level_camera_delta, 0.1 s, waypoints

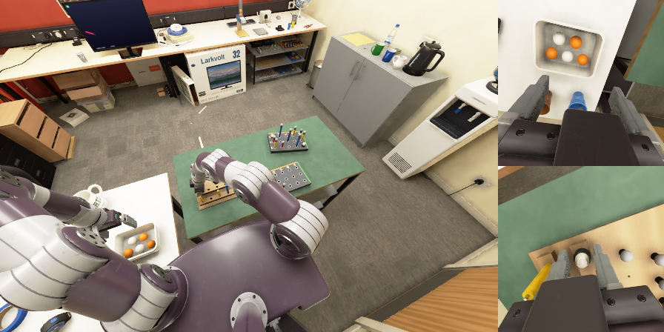R -281 894 420, -21 98 -5, -20 0 98, 38. L -513 709 168, 0 100 0, 92 0 38, 94. Base. Camera 1699, 0 83 55, 100 0 0

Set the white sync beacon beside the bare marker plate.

R500499500500500501462 L500500500500500500500 B501500500
